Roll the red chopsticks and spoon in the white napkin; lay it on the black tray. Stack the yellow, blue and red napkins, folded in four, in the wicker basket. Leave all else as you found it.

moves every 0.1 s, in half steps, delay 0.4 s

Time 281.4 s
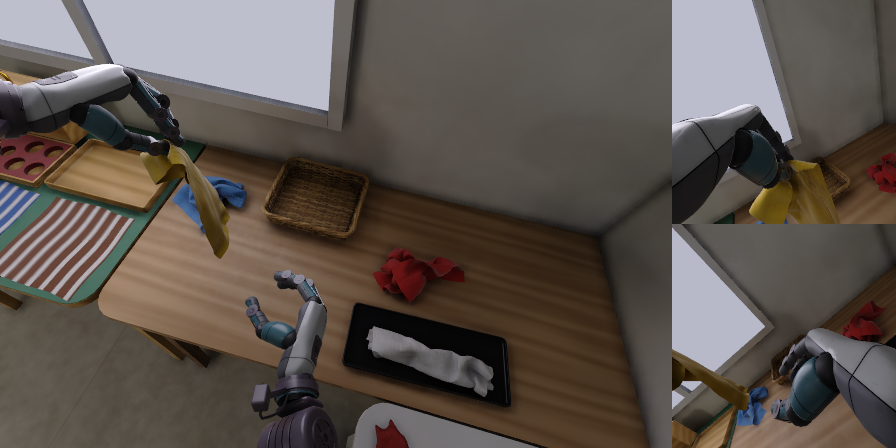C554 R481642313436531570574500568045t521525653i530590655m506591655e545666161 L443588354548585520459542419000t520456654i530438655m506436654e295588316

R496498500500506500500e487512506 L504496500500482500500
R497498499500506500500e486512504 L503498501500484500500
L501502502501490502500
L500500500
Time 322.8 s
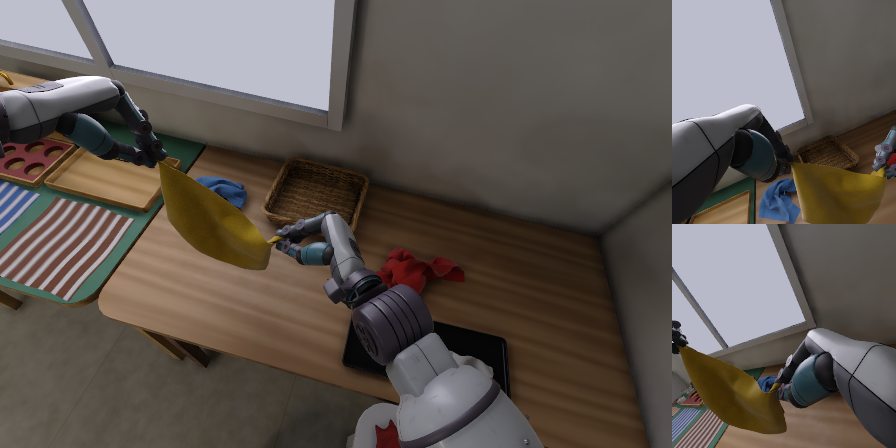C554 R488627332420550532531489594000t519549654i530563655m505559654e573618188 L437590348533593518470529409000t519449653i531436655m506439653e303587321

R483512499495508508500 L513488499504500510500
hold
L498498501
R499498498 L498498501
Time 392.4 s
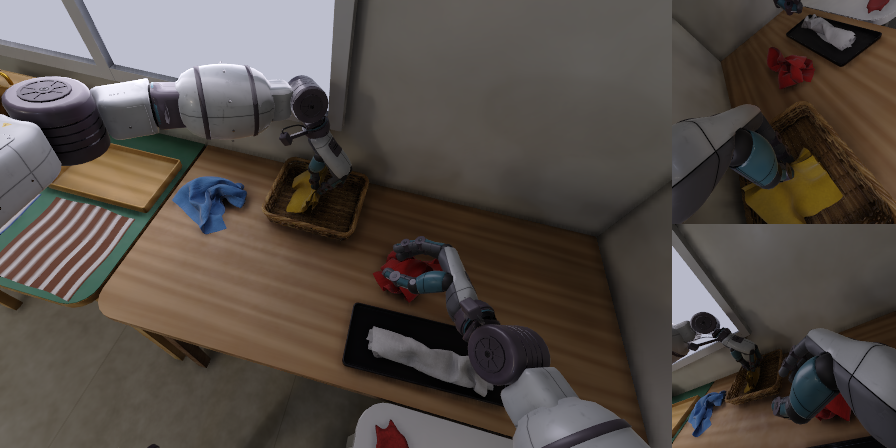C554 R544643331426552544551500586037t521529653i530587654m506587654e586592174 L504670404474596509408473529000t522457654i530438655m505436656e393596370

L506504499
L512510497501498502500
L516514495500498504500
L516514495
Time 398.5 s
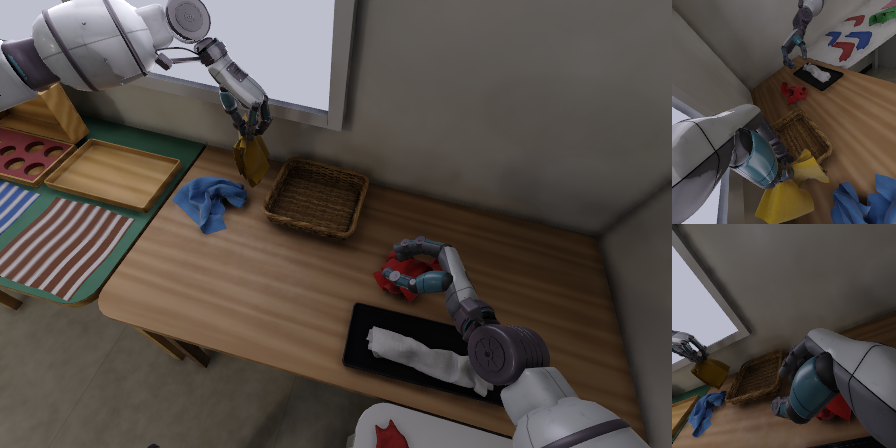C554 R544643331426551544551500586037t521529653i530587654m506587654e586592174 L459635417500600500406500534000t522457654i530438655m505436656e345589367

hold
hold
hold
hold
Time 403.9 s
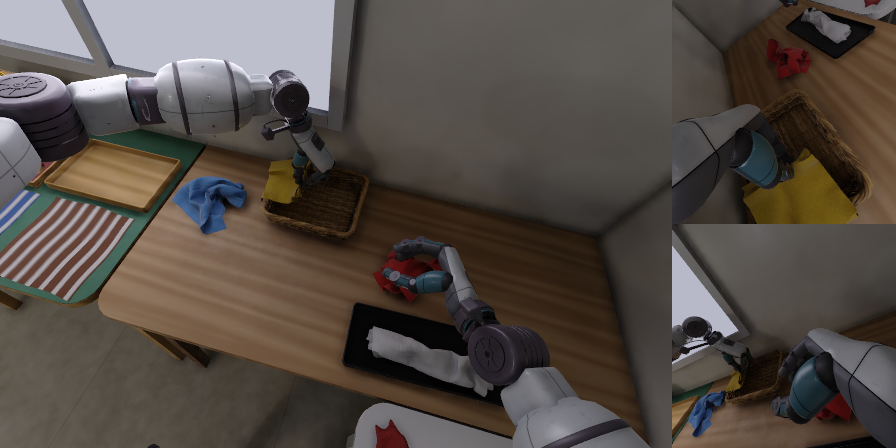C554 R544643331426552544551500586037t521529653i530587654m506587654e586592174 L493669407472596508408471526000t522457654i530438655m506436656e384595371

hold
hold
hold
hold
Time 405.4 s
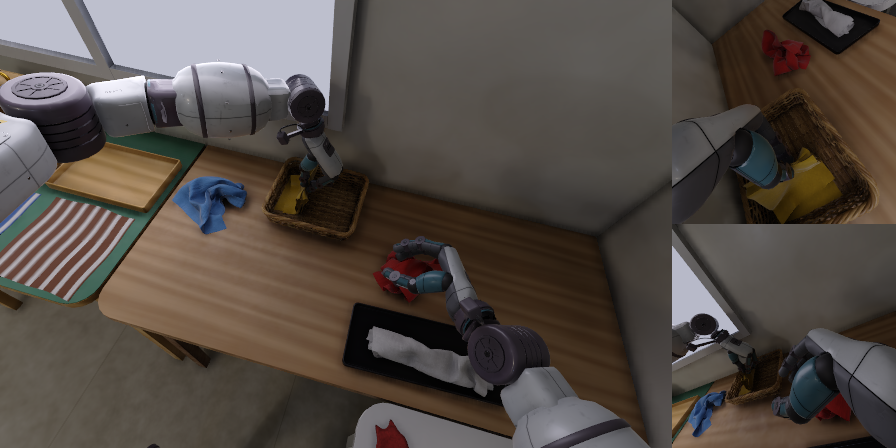C554 R544643331426552544551500586037t521529653i530587654m506587654e586592174 L497671407464593510411462525000t522457654i530438655m506436656e391594370

L514520496506502517500
L512522497505500516500
L510524496504500514500
L508524497503500512500
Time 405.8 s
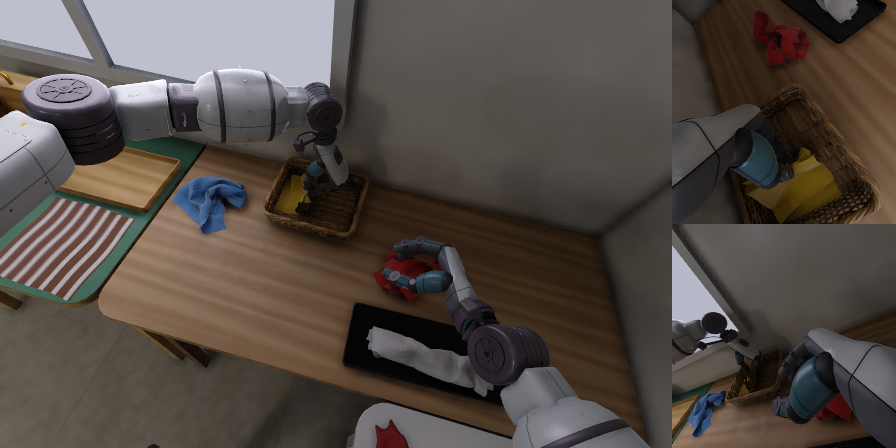C554 R543643331426552544551500586037t521529653i530587654m506587654e586592174 L499674406453587513416451524000t522457654i530438655m506436656e401594369

L506524499505500511500
L503520498505500511500
L503512498
hold
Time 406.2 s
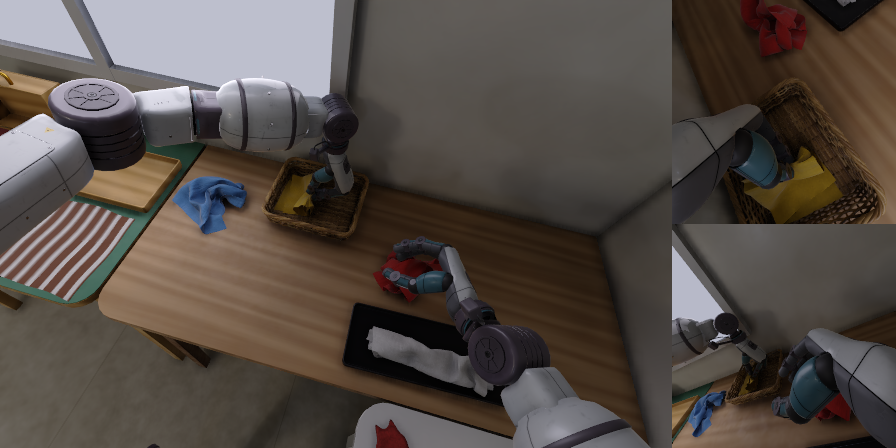C554 R544643331426552544551500586037t521529653i530587654m506587654e586592174 L501679405443581516422441523000t522457654i530438655m506436656e411594366

hold
hold
L506500499500500496500
L512500497498500489500
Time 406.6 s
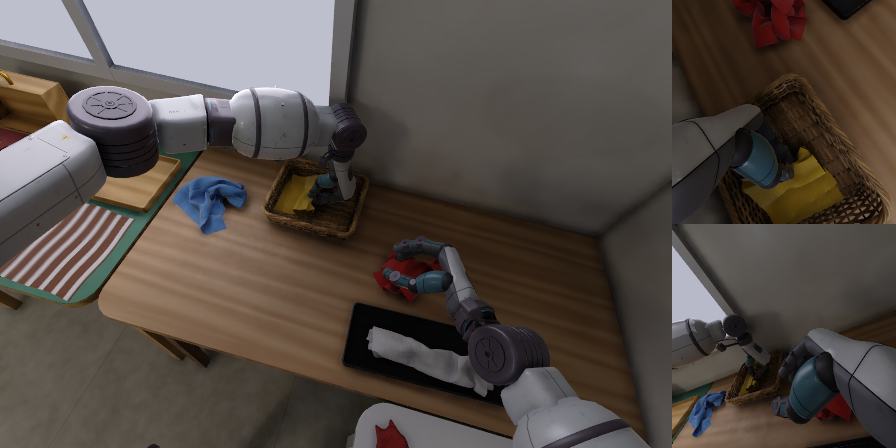C554 R544643331426551544551500586037t521529653i530587654m506587654e586592174 L502682405438577517426436521000t522457654i530438655m506436656e417596364

L514502496496500486500
L514500496496500486500
L516502495495500484500
L516500495495500484500
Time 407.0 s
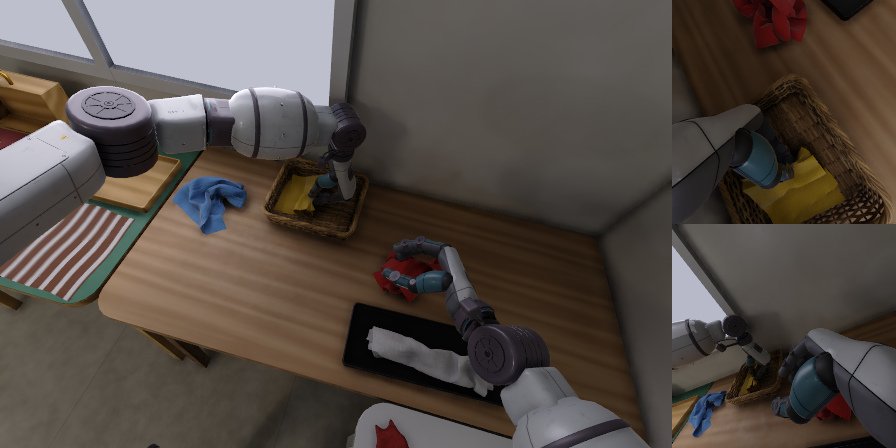C554 R544643331426551544551500586037t521529653i530587654m506587654e586592174 L503682405440578517425438521000t522457654i530438655m506436656e417596364

L514502496496500486500
L512500497497500488500e486500504
L508500497
hold
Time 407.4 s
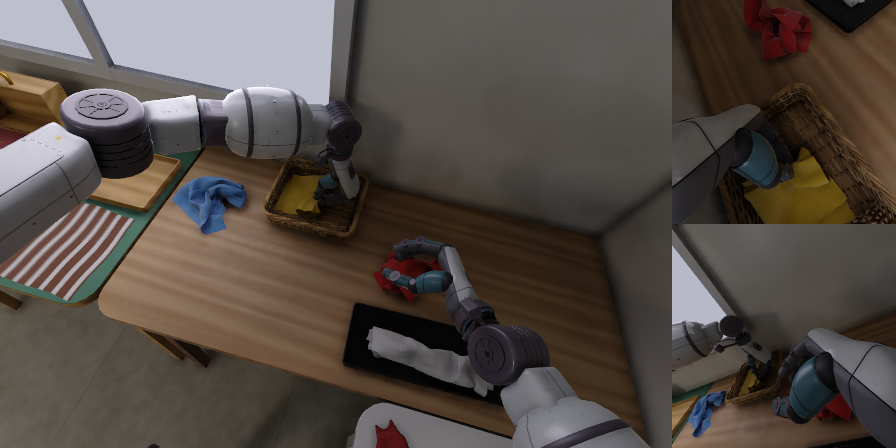C554 R544643331426551544551500586037t521529653i530587654m506587654e586592174 L506682404449585515418447523000t522457654i530438655m506436656e413597365

hold
hold
hold
Lt501484495i499508497m501504497
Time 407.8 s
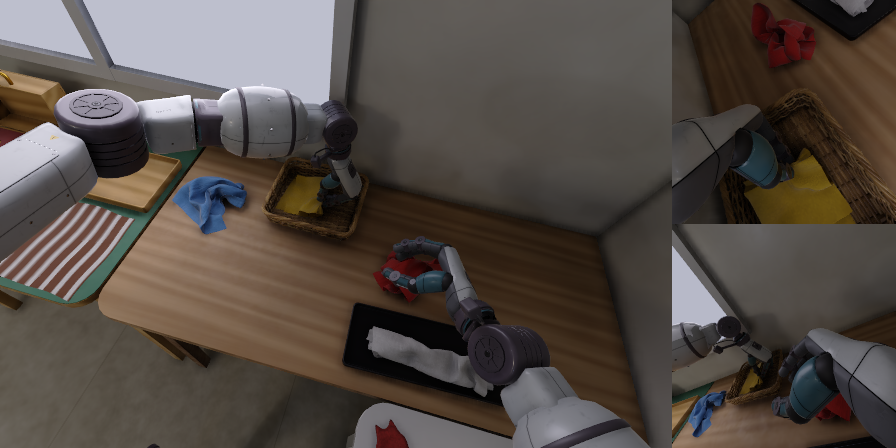C554 R544643331426551544551500586037t521529653i530587654m506587654e586592174 L508682403455588513415453524000t522457654i530438655m506436656e411598366

L503500501t500494497i500496500m500495498
L504502500t500504499i500485500m500485500
L506502499t500507499i500482500m500485499
L506500499t500509500i500483499m500488500
L504500500499498498500i500491499
L504500500m500499500
hold
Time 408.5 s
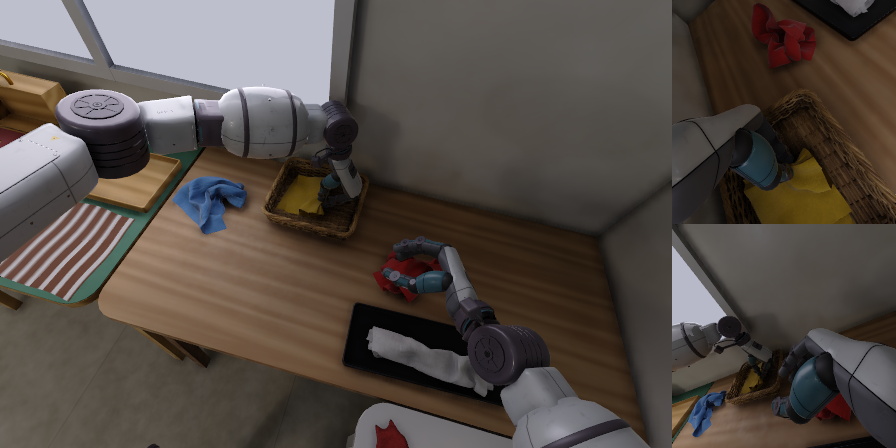C554 R544643331426552544551500586037t521529653i530587654m506587654e586592174 L509683403455588513415453524003t521456653i530435656m506430654e411598365

hold
hold
L508490497498500497500i500501500
L514478496497502492500
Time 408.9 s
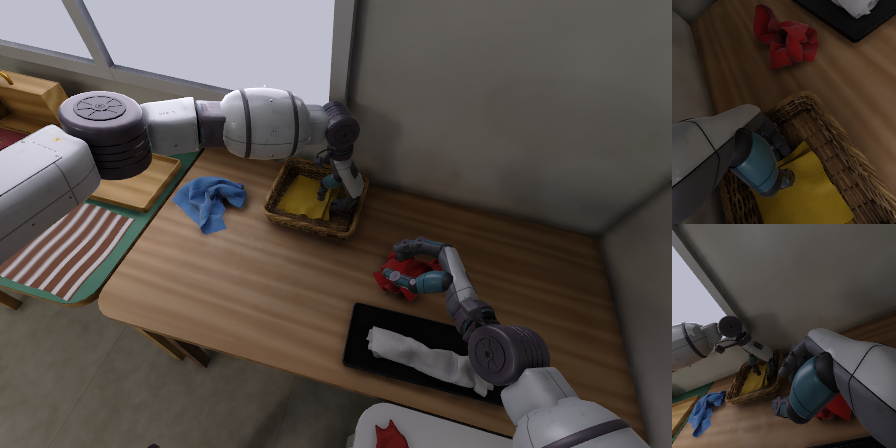C554 R544643331426551544551500586037t521529653i530587654m506587654e586592174 L510683403455589512415454523025t521465653i530419654m506419654e412599365

L516470495496502490500
L513468494496500490500
L507466496495498489500
L501464497496498486500
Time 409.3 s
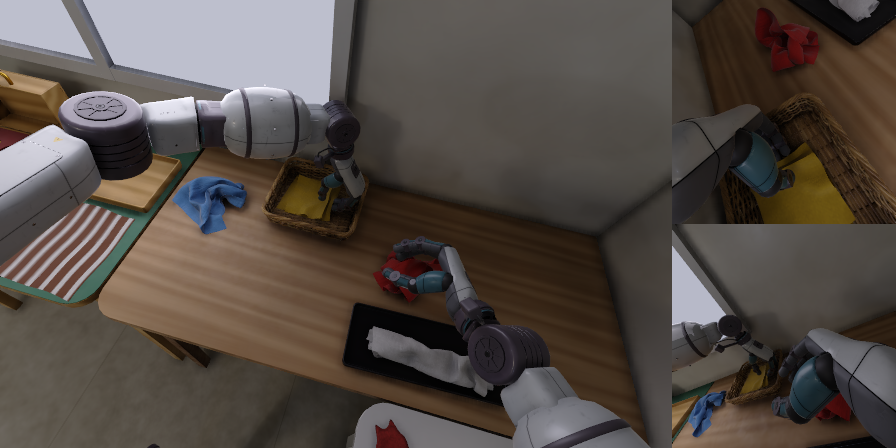C554 R544643331426551544551500586037t521529653i530587654m506587654e586592174 L511681403457589512414455524025t521465653i530419654m506420654e412599365

L497462499498496485500e458486512
L494460499497494483500
L492458495495494484500
L491460494495494484500
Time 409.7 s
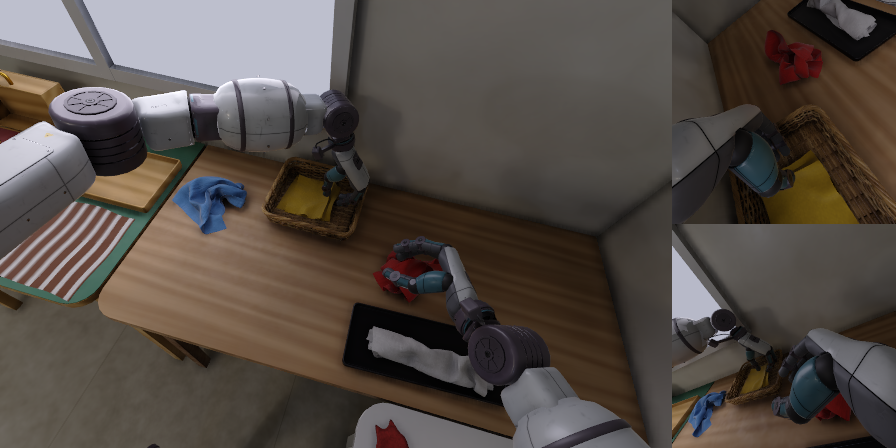C554 R544643331426551544551500586037t521529653i530587654m506587654e586592174 L514675401464593509411463525025t521465653i530420654m506420654e410597366

L491462494496494486500
L490466495496496486500
L490468495495496489500
L488472496495496489500e463494504
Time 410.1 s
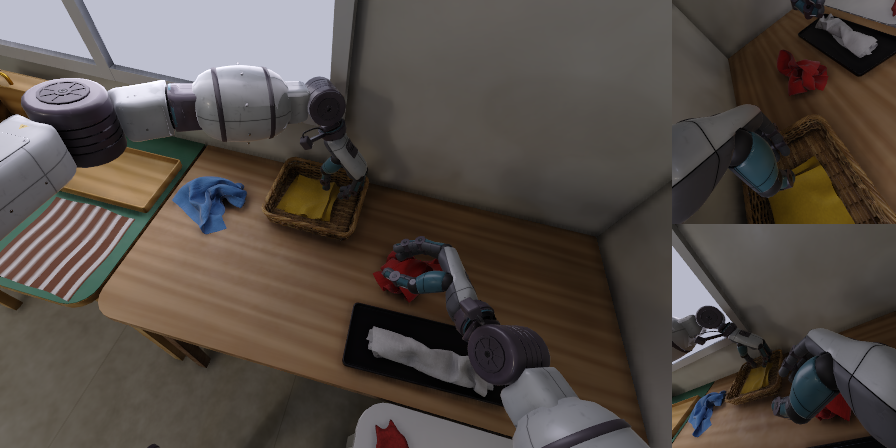C554 R544643331426551544551500586037t521529653i530587654m506587654e586592174 L513666401475597506406474522025t521465653i530420654m506420654e400595369

L492482495
hold
hold
hold
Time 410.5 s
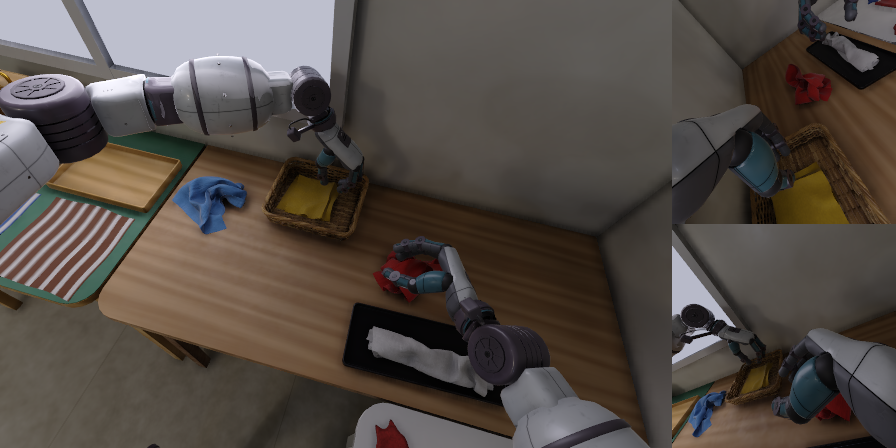C554 R543643331426551544551500586037t521529653i530587654m506587654e586592174 L512659399484599503403483519025t521465653i530420654m506420654e391595370

L475496501501496497500t500503500i500497500m500497500
L447490505501492497500t500506500i500493500m500493500
L429488507501490497500t500508500i500491500m500492500
L429488504498492497500m500494500e423492501
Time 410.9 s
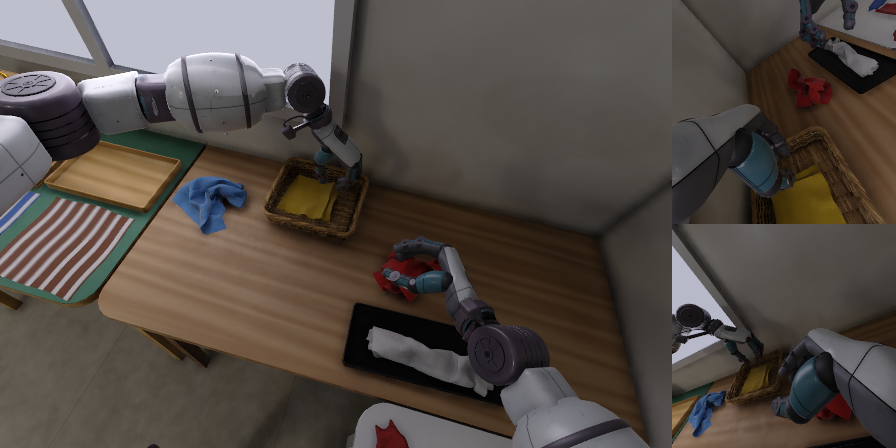C554 R544643331426551544551500586037t521529653i530587654m506587654e586592174 L511658399486599502403486519025t521465653i530420654m506420654e388594371

L428492505498492497500e422490499
L429494507501490497500
L423494505501490497500
L419494506500490496500
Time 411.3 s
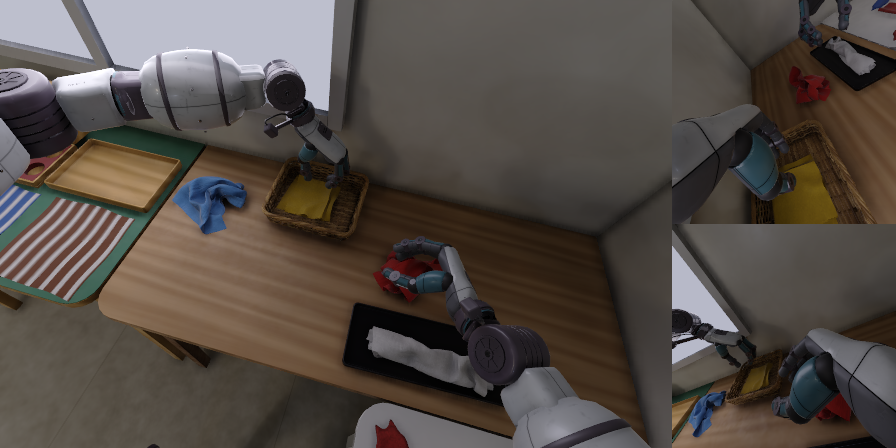C554 R543643331426551544551500586037t521529653i530587654m506587654e586592174 L500656400488599502402487514039t521471653i530412654m506412654e378594371

L414496506498488497500
L413500507498488497500e409496479
L413500507500488496500e410492476
L411500508500488496500e409494472
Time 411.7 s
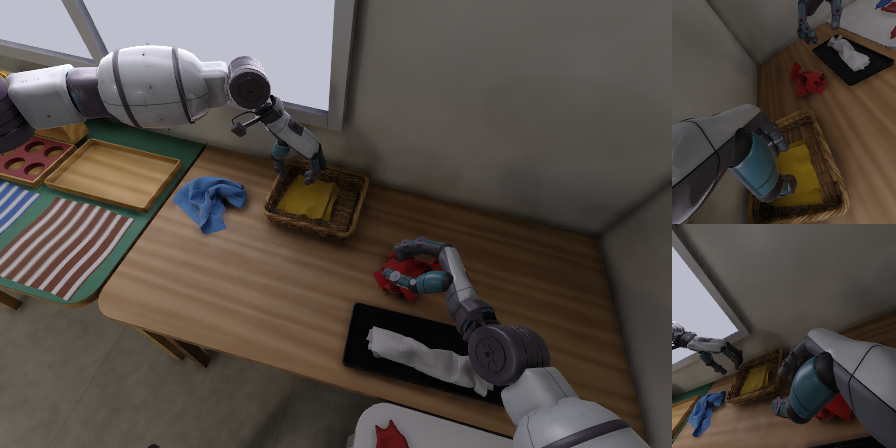C554 R544643331426551544551500586037t521529653i530587654m506587654e586592174 L485654401490600502401490507042t521473653i530410654m506411654e361592370

L410506507498490497500e415500470
L410508507499492498500e418500466
L413514507499492498500e424504465
L415516508499492498500e428498464
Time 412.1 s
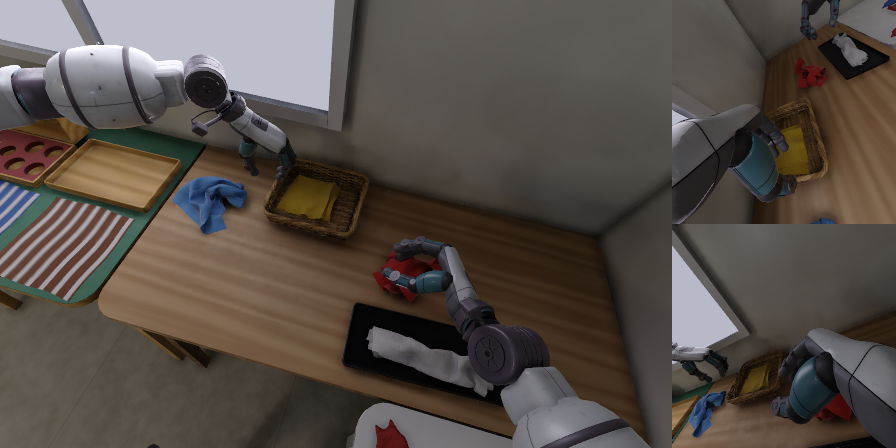C554 R544643331426551544551500586037t521529653i530587654m506587654e586592174 L467654402494600501400494498042t521473653i530410654m506411654e341592366

L419526506499494498500
L423526508501494497500
L427530508499494498500
L429532507499494498500
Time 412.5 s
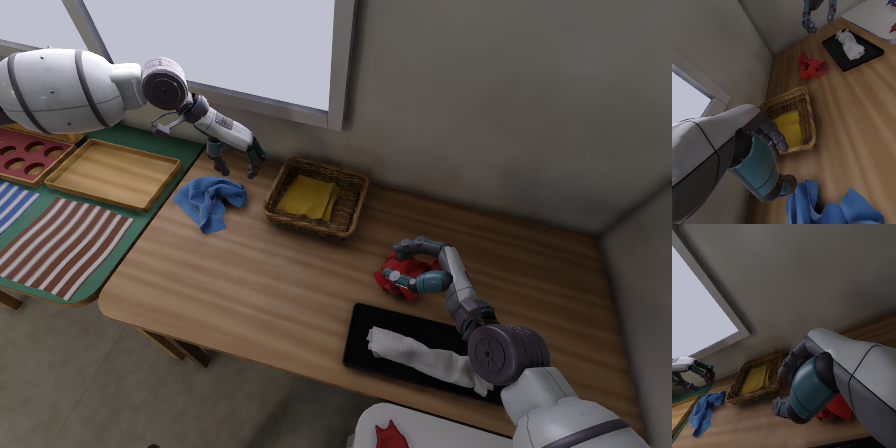C554 R544643331426551544551500586037t521529653i530587654m506587654e586592174 L448656403496600500400496492042t521473653i530410654m506411654e324592359

L433532506499494498500
L438532506499494498500
L440532506499494498500
L445532506501494497500e467494473
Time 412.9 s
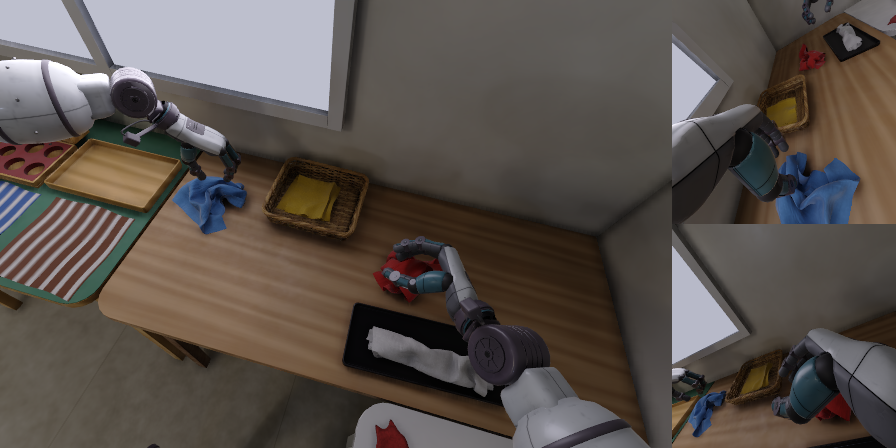C554 R544643331426551544551500586037t521529653i530587654m506587654e586592174 L432662405498600500401498487042t521473653i530410654m506411654e311593351

L466520502
L488506500
hold
hold
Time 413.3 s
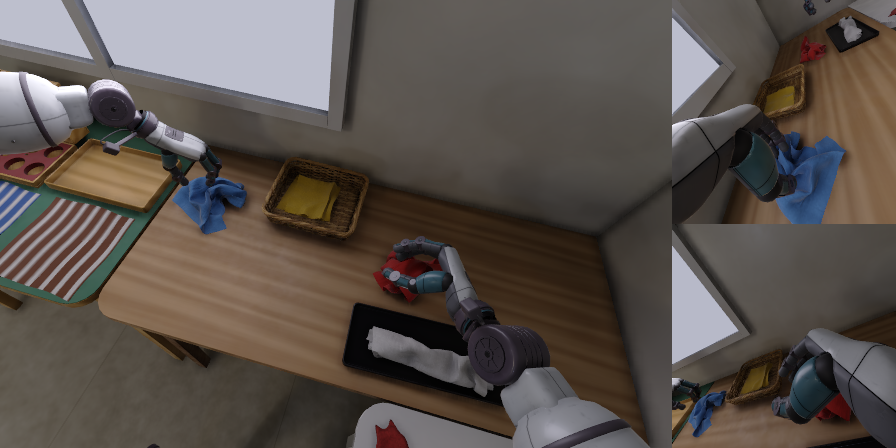C554 R544643331426551544551500586037t521529653i530587654m506587654e586592174 L419668406499600500402499483042t521473653i530410654m506411654e302594345

hold
L497504502
L495508503
L495510503
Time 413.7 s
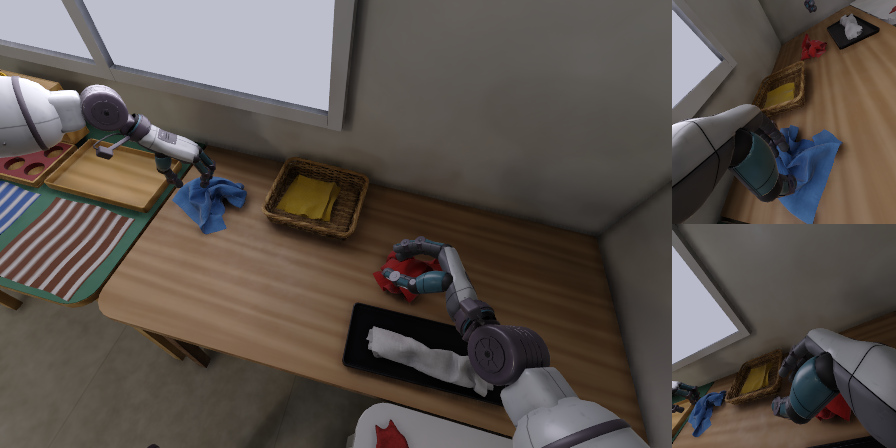C554 R544643331426551544551500586037t521529653i530587654m506587654e586592174 L416670406500600500402500482042t521473653i530410654m506411654e299593342

L495510503
L492510503
L492510503
L495510503
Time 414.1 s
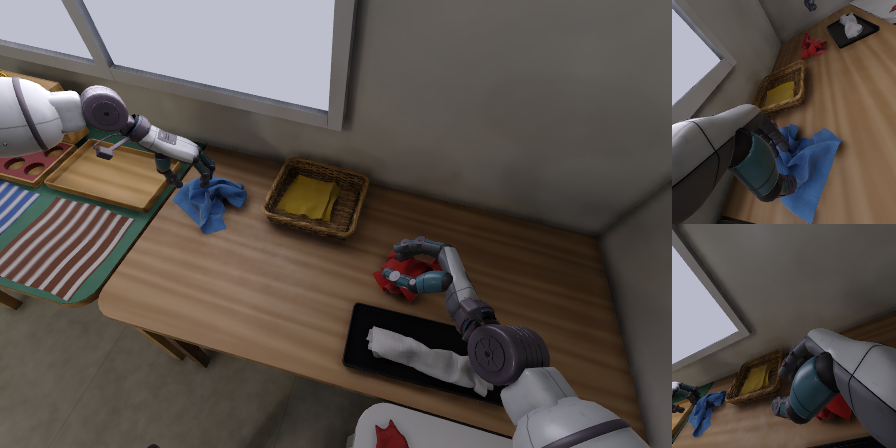C554 R544643331426552544551500586037t521529653i530587654m506587654e586592174 L415671406500600500402500482042t521473653i530410654m506411654e299593342

L495510503
L495510503
L494510501
L496510500
